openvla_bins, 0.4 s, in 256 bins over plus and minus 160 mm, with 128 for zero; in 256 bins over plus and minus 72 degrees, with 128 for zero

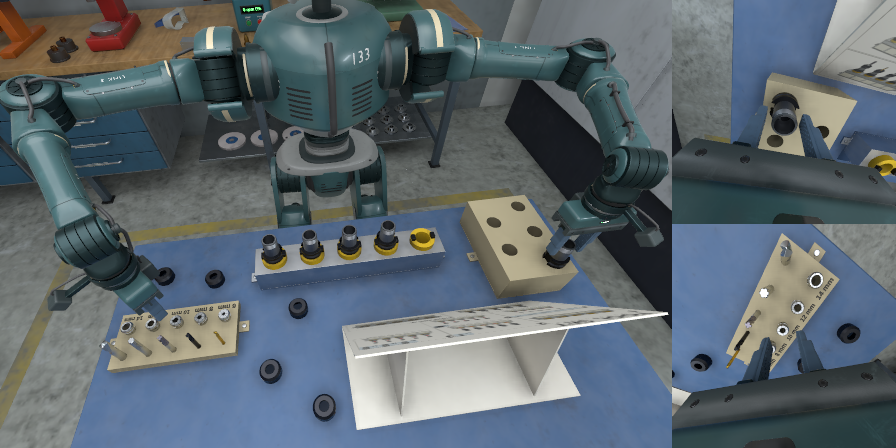R -350 160 635, 3 64 76, -79 -45 41, 34. L 469 46 675, 3 64 77, -99 12 -6, 46. Base. Camera 690, -3 -64 -77

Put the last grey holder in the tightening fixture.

128 128 128 128 128 128 80 128 129 129 128 128 128 106 128 128 128
